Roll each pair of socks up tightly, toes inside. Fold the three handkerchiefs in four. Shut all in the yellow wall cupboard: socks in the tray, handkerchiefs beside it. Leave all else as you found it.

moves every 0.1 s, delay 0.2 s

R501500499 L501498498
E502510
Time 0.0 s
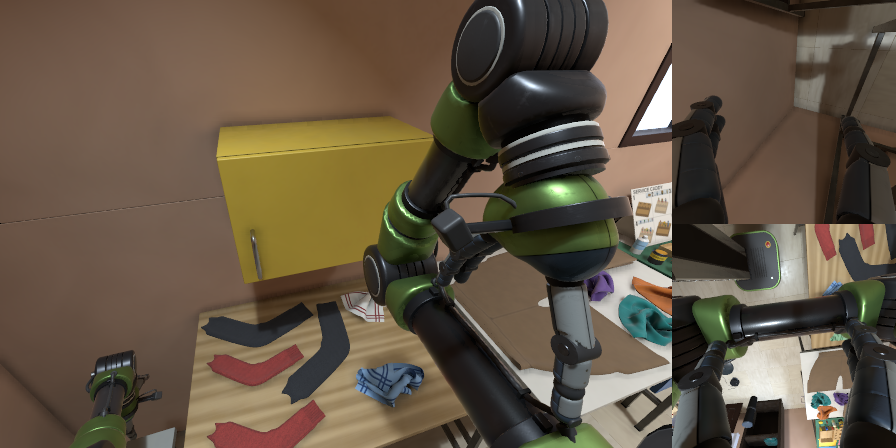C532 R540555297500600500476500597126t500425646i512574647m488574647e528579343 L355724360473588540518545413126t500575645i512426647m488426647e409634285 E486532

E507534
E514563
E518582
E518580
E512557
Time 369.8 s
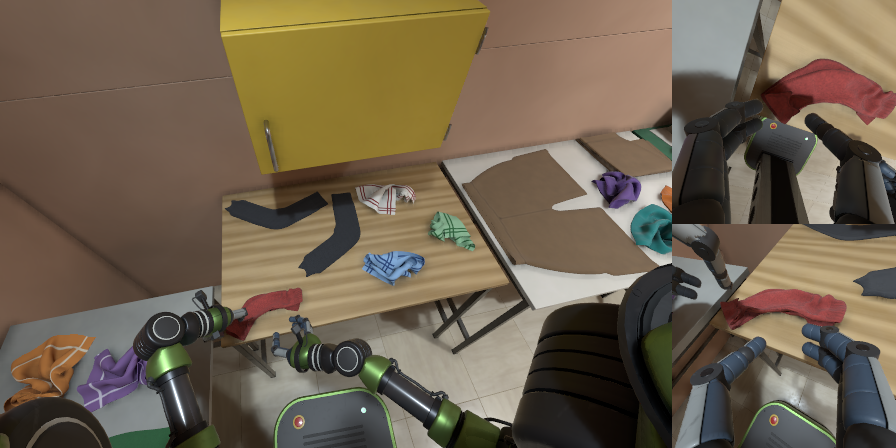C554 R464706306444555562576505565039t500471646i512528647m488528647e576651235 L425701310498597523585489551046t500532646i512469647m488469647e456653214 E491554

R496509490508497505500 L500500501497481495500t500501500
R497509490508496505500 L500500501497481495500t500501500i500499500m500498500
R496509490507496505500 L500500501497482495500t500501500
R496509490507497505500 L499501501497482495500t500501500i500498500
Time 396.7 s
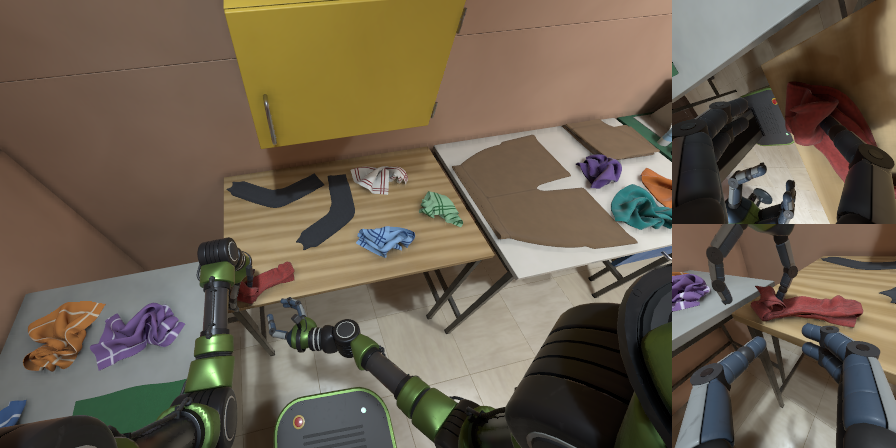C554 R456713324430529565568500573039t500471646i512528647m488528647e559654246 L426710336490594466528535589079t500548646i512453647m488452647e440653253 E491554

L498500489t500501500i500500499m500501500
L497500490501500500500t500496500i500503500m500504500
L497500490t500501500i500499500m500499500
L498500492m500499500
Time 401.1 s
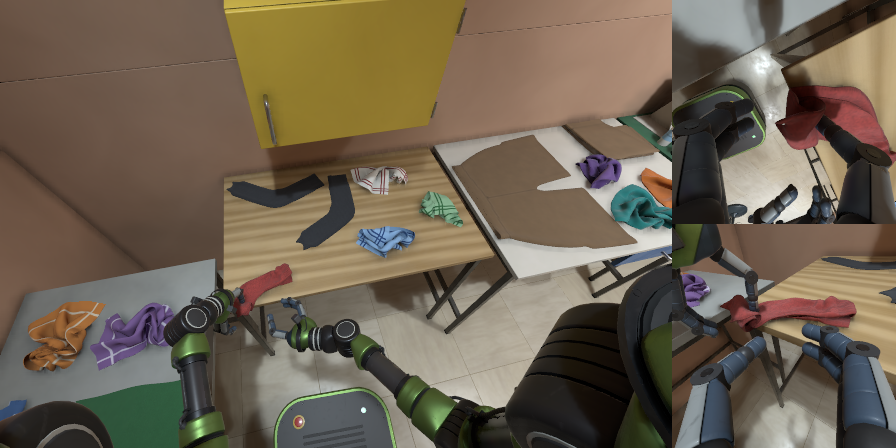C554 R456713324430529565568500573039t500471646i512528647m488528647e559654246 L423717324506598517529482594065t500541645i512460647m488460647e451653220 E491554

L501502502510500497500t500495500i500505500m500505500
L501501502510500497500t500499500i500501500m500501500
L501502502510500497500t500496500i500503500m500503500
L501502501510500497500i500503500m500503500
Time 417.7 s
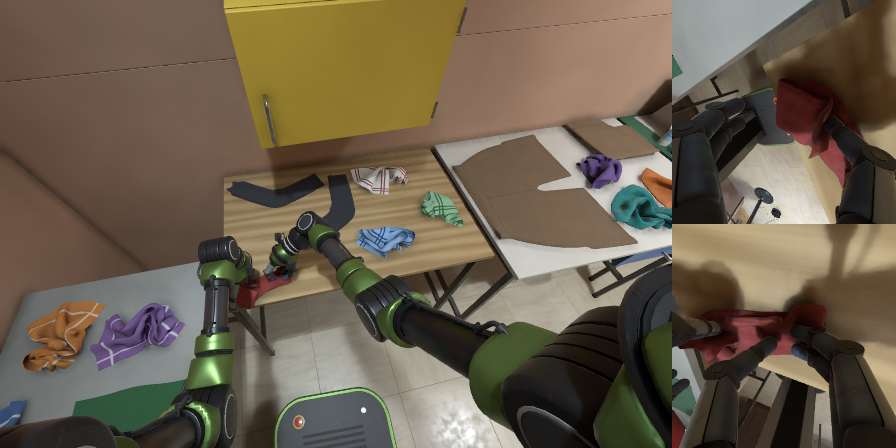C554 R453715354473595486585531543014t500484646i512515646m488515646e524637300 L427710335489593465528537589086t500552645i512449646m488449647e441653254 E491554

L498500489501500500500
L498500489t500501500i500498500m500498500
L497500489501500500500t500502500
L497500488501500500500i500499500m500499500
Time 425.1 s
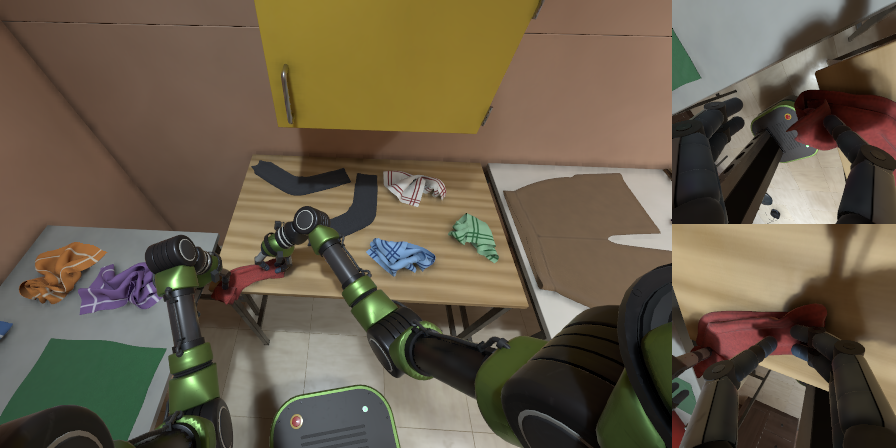C555 R454695353470595493593531521014t500484646i512515646m488515646e535646289 L415690327484595473549532581089t500554646i512448647m488448647e444654249 E491554

R500499498501504500500 L497499503500504500500 B504484516
R500500498501504500500 L497499504501504500500 B504485516
R499500498500504500500i500500501 L496499504501504500500 B504486515
R499500498500504500500 L496500504500504500500 B504487514
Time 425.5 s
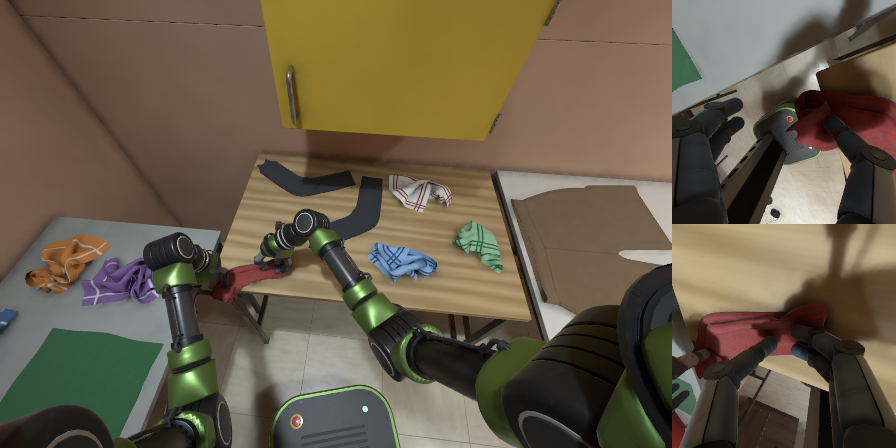C555 R451697351470595495594531515014t500484646i512515646m488515646e532649284 L411693328482595474555532578089t500554646i512448647m488448647e439656249 E491554

R499499498 L497500503500504500500 B504487513
R499500498500503501500 L498500503500503500500 B503488513
R500499498500503501500 L498499502500503500500 B503488512
R500500498500503500500 L498499502500503500500 B503489511
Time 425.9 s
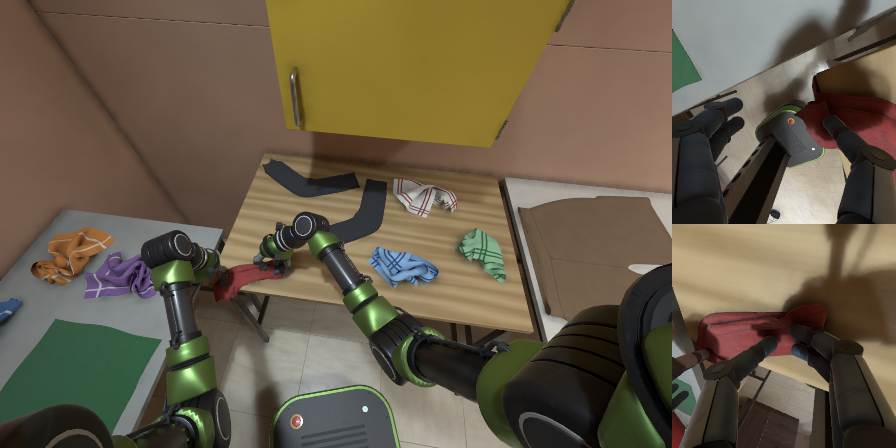C554 R450698352470595497595530510014t500484646i512515647m488515646e532650284 L408694331481595475558531575089t500554646i512448647m488448647e438656252 E491554

R500500498500503500500i500500499 L498499502500503500500 B503490510
L498499503 B502491509
R500500498500502500500 L498499502500502500500 B502492508
R500499498500502500500i500501500 L498499502 B502493508
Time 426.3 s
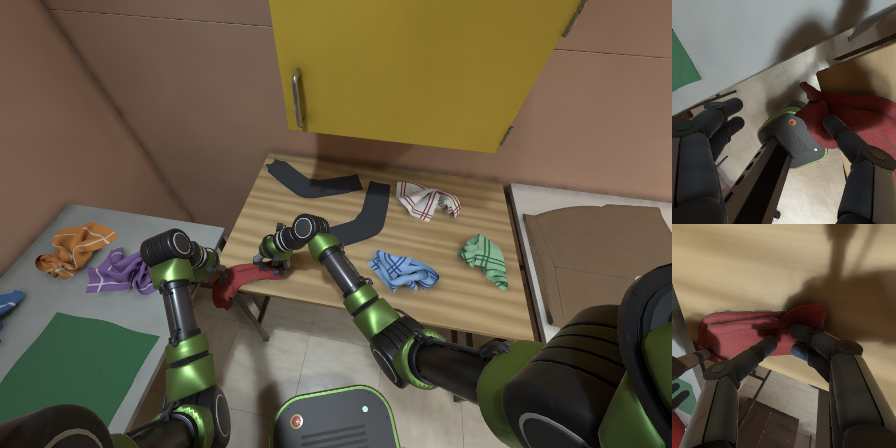C554 R451693350469595498595531508014t500484646i512514647m488515646e534646282 L409689330480595476561531573089t500554646i512448647m488448647e439652251 E491554

L499499501500502500500 B502494507
L499500501 B501495505
R500499500500501500500i500501501 B501496504
R500499499 L499499500500501500500 B501497503
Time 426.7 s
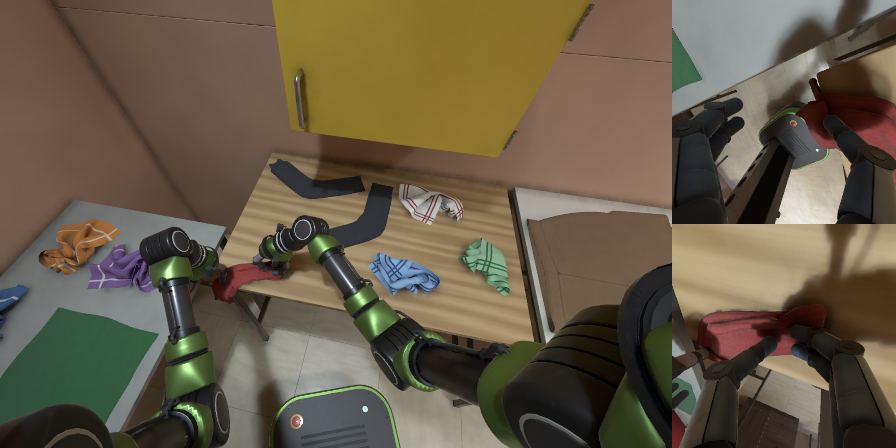C555 R451699346469595498595531505014t500484646i512515646m488515646e534652277 L408695326480595476562531572089t500554646i512448647m488448647e438657248 E491554

B501498502
R500500499
Ri500501500
hold
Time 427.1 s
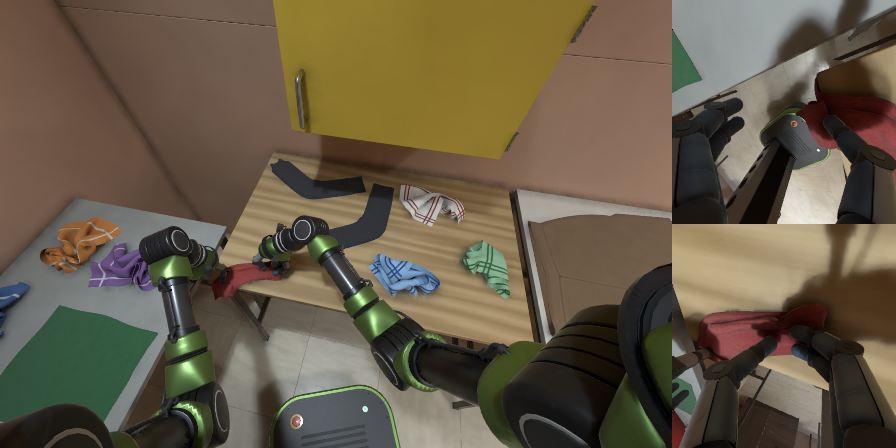C555 R451699346470595498595531504014t500484646i512515647m488515646e534652277 L408695327480595476563531571089t500554646i512448647m488448647e438657249 E491554

hold
hold
hold
hold
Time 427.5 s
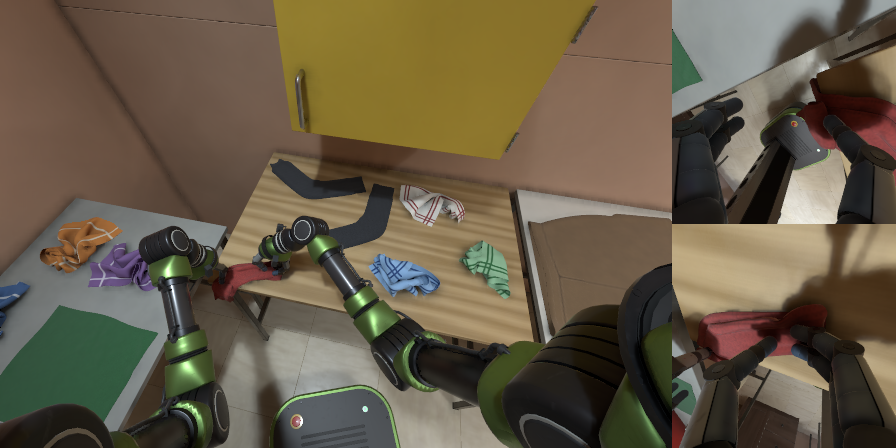C555 R451699346470595498595530504014t500484646i512515647m488515646e534652277 L408695327480595476563531571089t500554646i512448647m488448647e438657249 E491554

L502500500501498500500i500501500
L504501501501496499500t500496500i500504500m500503500
L506502501502495499500t500497500
L507502502502494499500t500496500i500505500m500504500
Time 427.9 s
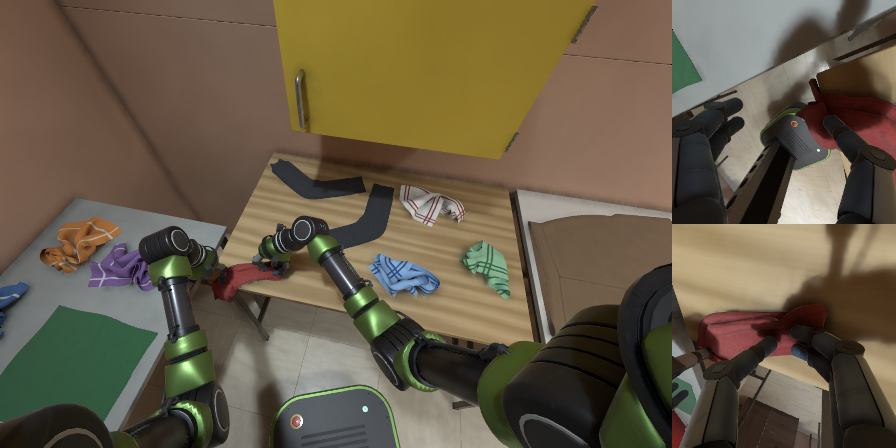C555 R452699348470595498595531505014t500484646i512515647m488515646e535652279 L409694329480595476563531572089t500554646i512448647m488448647e439656251 E491554

L507502501502494499500t500496500i500505500m500505500
L507501502503494498500t500496500i500505500
L506502502503495498500t500496500i500505500m500505500
L506502502503494498500t500495500i500505500m500505500
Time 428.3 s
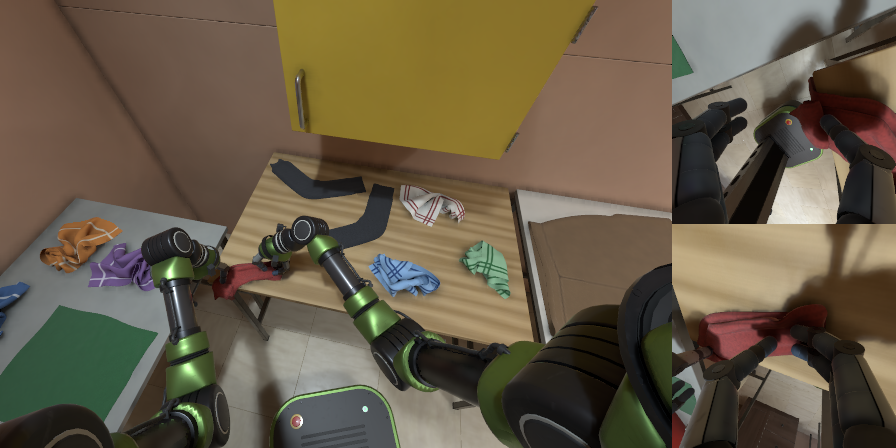C555 R451699346470595498595531504014t500484646i512515647m488515646e534652277 L410696328482596477559529576080t500549646i512453646m488452647e439657248 E491554

L506502502502494499500i500505500m500505500
L507502501502494499500t500495500m500505500
Lt500498500m500502500
Lt500493499i500505499m500505499
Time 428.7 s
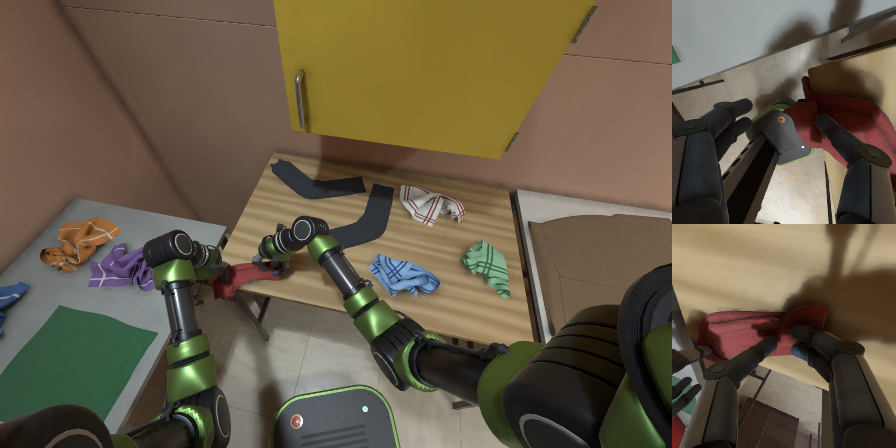C555 R451699346470595498595531504014t500484646i512515647m488515646e534652277 L412697329486597479554525580069t500544646i512459646m488457647e439658247 E491554

Rm500500501 Lt500498500i500502500m500502500
Lt500493499i500506500m500506500
Ri500500501 Lt500502500i500498500m500499500
Li500498500
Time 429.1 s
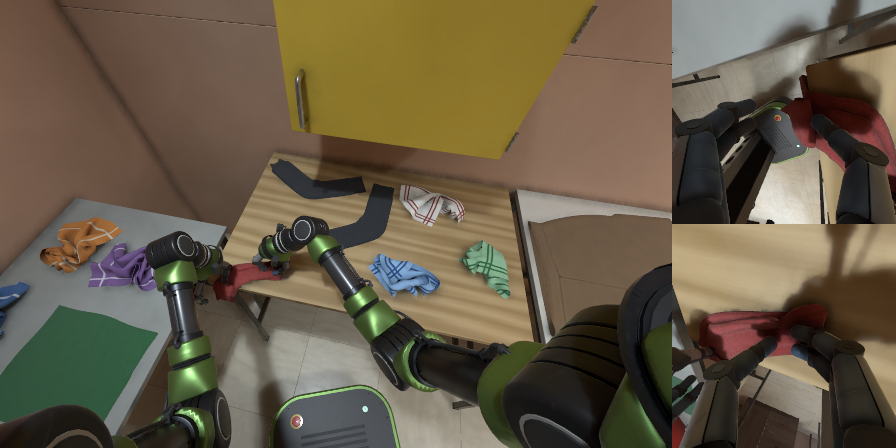C555 R451699346470595498595531504014t500484646i512515647m488515647e534652277 L413697329487597479551524582059t500538645i512463646m488462646e439658246 E491554

hold
Lm500499500
Rm500501500
R501501499i500500499
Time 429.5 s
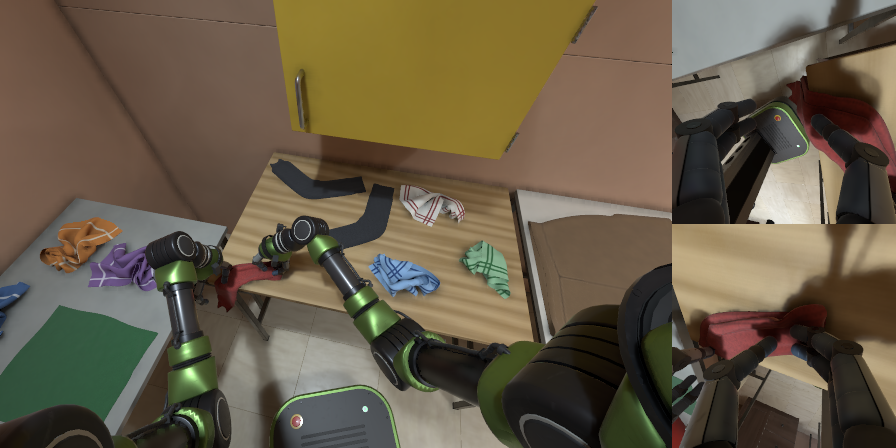C555 R451699346470595498595530504014t500484646i512515647m488515647e534652277 L413697329487597480551524582061t500540645i512462646m488461646e439658246 E491554

Rm500501499
hold
R500501499i500501500
hold
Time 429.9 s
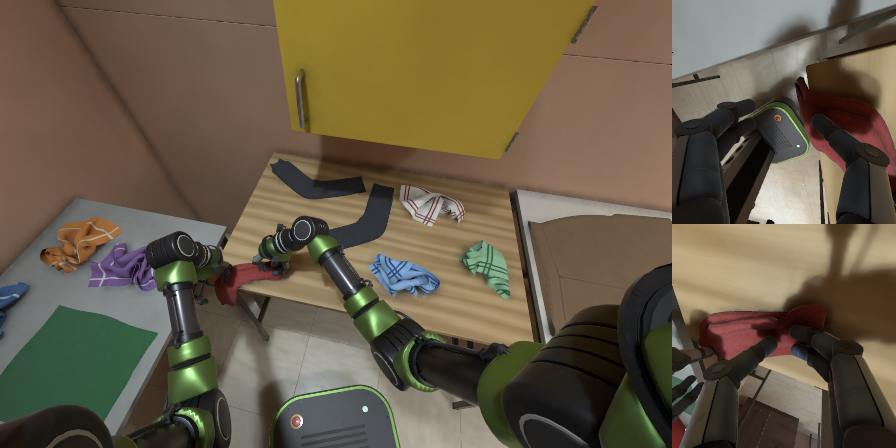C555 R451699346470595498595530504014t500484646i512514646m488515647e534653277 L413697329487597480551524582062t500540645i512462646m488461646e439658246 E491554

hold
R501501502i500502501m500501501
R501501505500499500500
R502501507500498500500
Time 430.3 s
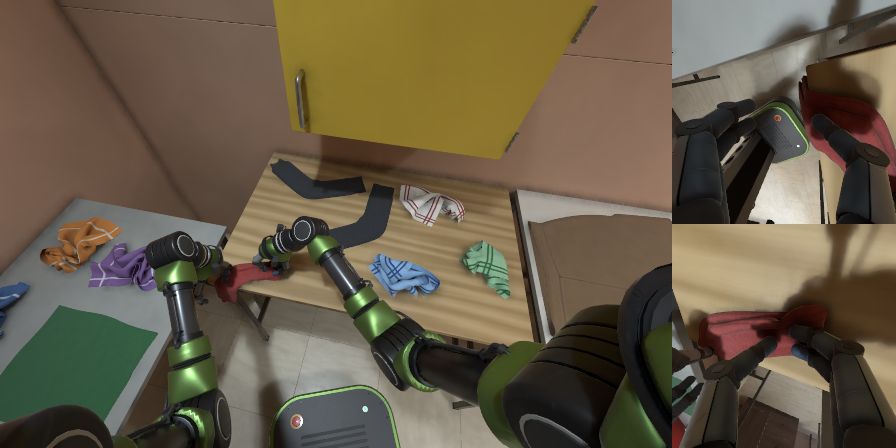C555 R451700346470595498595530504014t500484646i512514646m488515646e534652277 L413697329487597480551524582062t500540645i512462646m488461646e439658246 E491554

R502501509500497500500
R502501509
R502501510500498500500i500503501m500502501
R502501509500498500500
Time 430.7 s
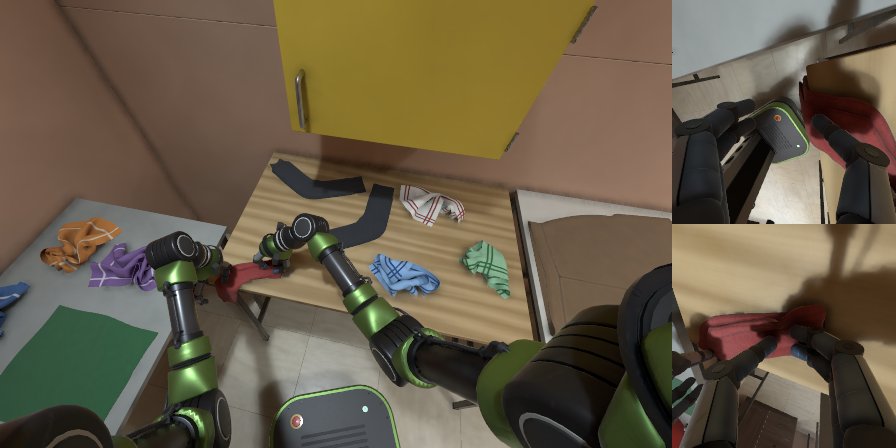C555 R451700348470595498595530506013t500484646i512514646m488514646e533652279 L413697329487597480551524582062t500540645i512462646m488461646e439658246 E491554

R502501509500497500500m500503501
R502501509500497500500i500504502
R502501509501497500500m500503502
R503501509m500504502
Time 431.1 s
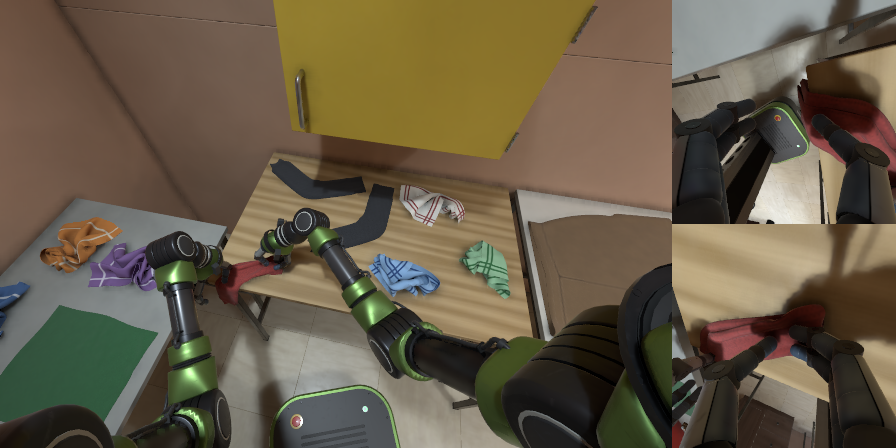C555 R452700351470595497595530508013t500484646i512514646m488514646e532650282 L413697329487597480551524582062t500540645i512462646m488461646e439658246 E491554

R503501509500498500500
R502502510500497500500i500505502
R502502510
R502501509500497500500
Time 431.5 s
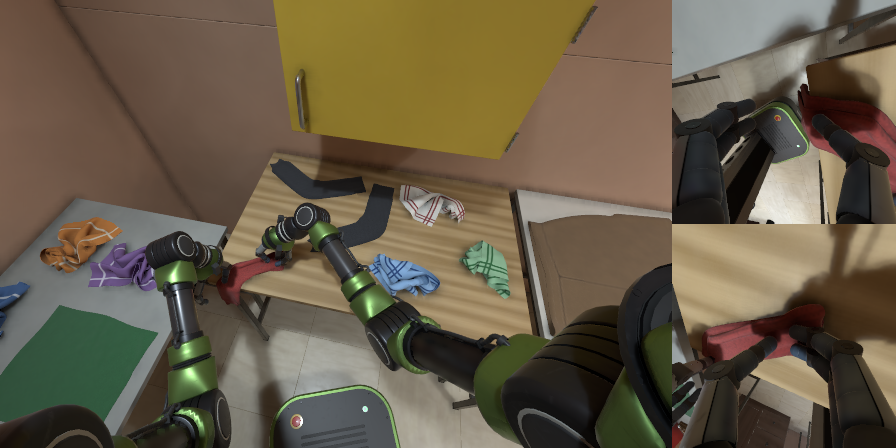C555 R452700354470595496595530511013t500484646i512514646m488514647e531649285 L413697329487597480551524582062t500540645i512462646m488461646e439658246 E491554

R502501509
R503501509500498500500m500505501
R503501509500498500500i500505501 Lt500499500
R503501510501497501500
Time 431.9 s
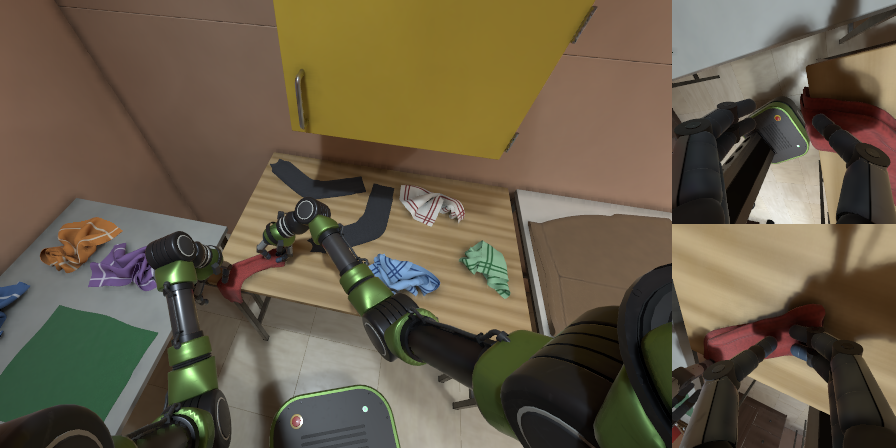C555 R452700357470595495594530514013t500484646i512514647m488514647e530647288 L413697329487597480551524582063t500541645i512462646m488461646e439658246 E491554

R502501510i500506501
R502501510501497500500
R503501510 Lt500498500
R503501510500497500500
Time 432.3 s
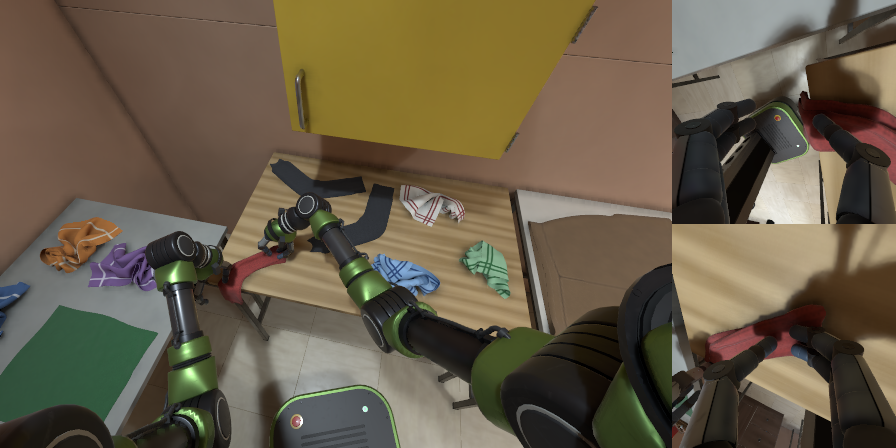C555 R453700360470595494594531517014t500484646i512514646m488515646e529645292 L413697329487597480551524582063t500541645i512462646m488461646e439658246 E491554

R503501509i500505502 Lt500497500
R503501510500498500500m500505502 Lt500496500
R503501510501498500500
R503501510501497500500
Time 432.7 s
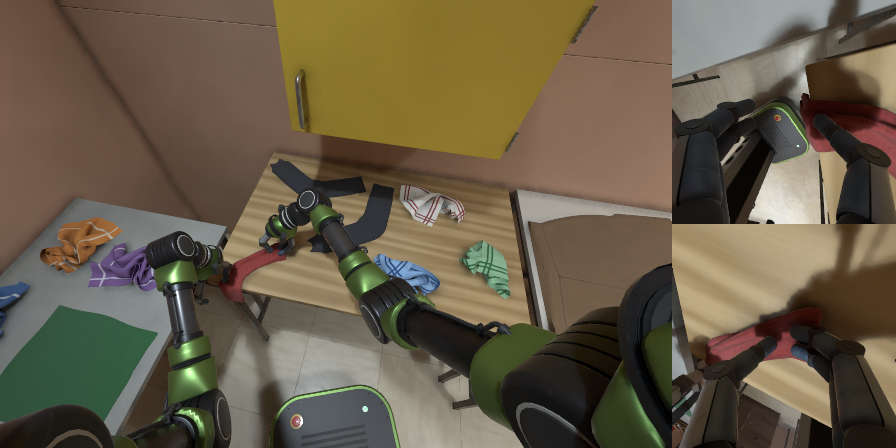C555 R453700363470595493593531519014t500484646i512515646m488515646e528642295 L413697329487597480552524582064t500542645i512462646m488461646e439658246 E491554

R503501510 Lt500495500
R502501507500498500500
R502501505
R502501502 Lt500494500
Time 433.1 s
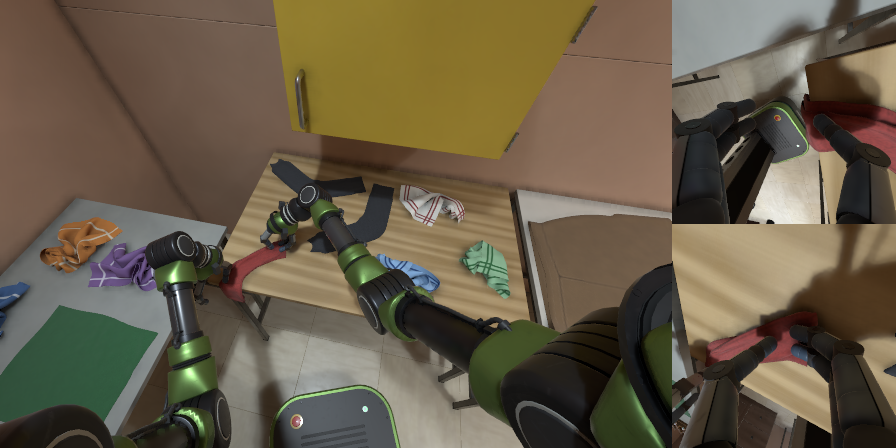C555 R453700366470595493592531522014t500484646i512514646m488514646e527640299 L413697329487597480552524582064t500542645i512462646m488461646e439658246 E491554

Ri500506502m500506502
hold
hold
Lt500495500
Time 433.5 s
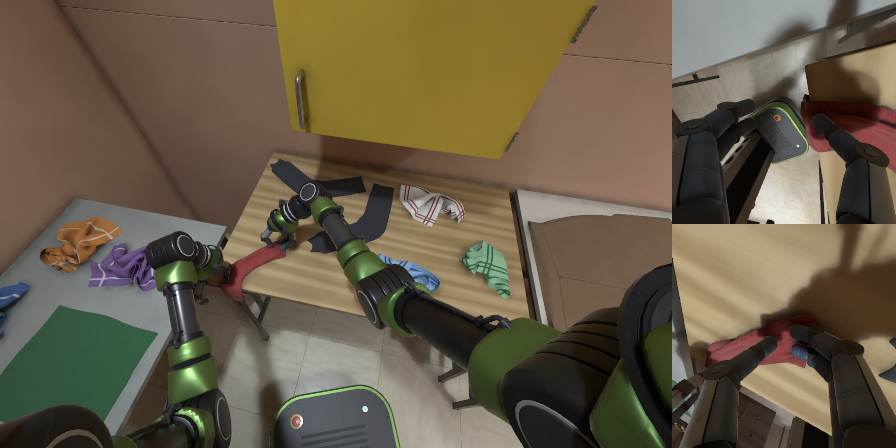C555 R454699370470595492592531523014t500484646i512515647m488515647e528638303 L414696331488597480551524583062t500540646i512462646m488461646e441657248 E491554

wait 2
R502502501
R503501503500499500500
R505501505501498500500
R506501507501497500500
R506501507501497500500i500506502
R506501508500497500500
